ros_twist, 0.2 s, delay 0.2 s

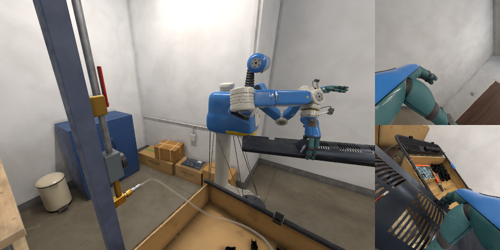R 390 -404 209, -5 13 -99, 12 -98 -14, 96, tips 15 -24 117, 21 111 121, 4 112 122. L 618 254 395, 95 -30 -3, -30 -95 -8, 96, tips 15 12 123, 21 -106 124, 4 -106 125. Base. Camera 257 -1199 552, -49 81 -33, 86 51 -3

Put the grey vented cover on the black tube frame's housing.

right_twist: {linear: {x: 0.000, y: 0.000, z: 0.000}, angular: {x: 0.00, y: 0.00, z: 0.00}}
right_gripper: {position: 0.096}
right_thumb: {thumb_x: 0.000, thumb_y: 0.000, thumb_z: 0.000}
right_index: {index_x: 0.000, index_y: 0.000, index_z: 0.000}
right_middle: {middle_x: 0.000, middle_y: 0.000, middle_z: 0.000}
left_twist: {linear: {x: 0.000, y: 0.000, z: 0.000}, angular: {x: 0.00, y: 0.00, z: 0.00}}
left_gripper: {position: 0.096}
left_thumb: {thumb_x: 0.000, thumb_y: 0.000, thumb_z: 0.000}
left_index: {index_x: 0.000, index_y: 0.000, index_z: 0.000}
left_middle: {middle_x: 0.000, middle_y: 0.000, middle_z: 0.000}
cmd_vel: {linear: {x: 0.333, y: 0.005}, angular: {z: 0.00}}
